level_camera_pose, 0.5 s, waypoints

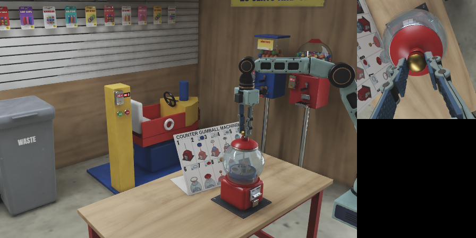R 286 509 1397, 1 100 -2, 47 -2 -88, 32. Base. Camera 1604, 0 31 95, 100 0 0
R572627599501600498547498412032 B500500500

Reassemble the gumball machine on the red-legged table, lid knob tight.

R572628599501600498547498412022
